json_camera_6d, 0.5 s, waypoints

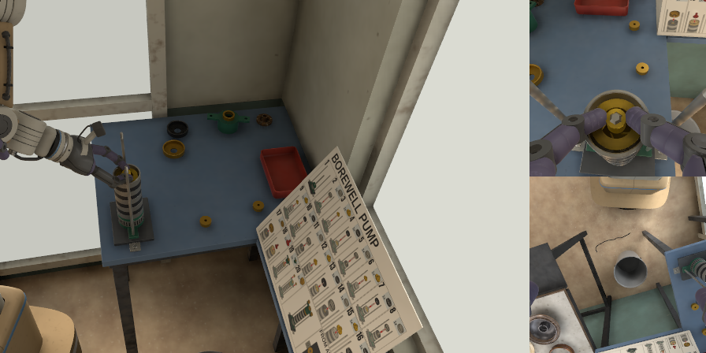R -399 18 779, -12 66 74, 9 -74 67, 126, tips 0 -74 146, 0 74 147. L -295 -9 1169, 60 30 74, 37 72 -59, 14, tips 0 14 146, 0 -16 146. Base. Camera 1080, 11 -66 -75
{"right": {"position": [-0.399, 0.018, 0.779], "rotation": [-0.989, -0.145, -0.025, 0.092, -0.740, 0.667], "gripper": 0.126, "thumb": [0.000, -0.074, 0.146], "index": [0.000, 0.074, 0.147]}, "left": {"position": [-0.295, -0.009, 1.169], "rotation": [0.712, -0.625, -0.320, 0.370, 0.721, -0.587], "gripper": 0.014, "thumb": [0.000, 0.014, 0.146], "index": [0.000, -0.016, 0.146]}, "base": [0.000, 0.000, 0.000]}

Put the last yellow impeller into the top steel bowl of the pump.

{"right": {"position": [-0.399, 0.017, 0.778], "rotation": [-0.989, -0.145, -0.024, 0.092, -0.739, 0.667], "gripper": 0.126, "thumb": [0.000, -0.074, 0.146], "index": [0.000, 0.074, 0.147]}, "left": {"position": [-0.296, -0.017, 1.160], "rotation": [0.715, -0.621, -0.322, 0.369, 0.726, -0.580], "gripper": 0.018, "thumb": [0.000, 0.017, 0.146], "index": [0.000, -0.017, 0.146]}, "base": [0.000, 0.000, 0.000]}
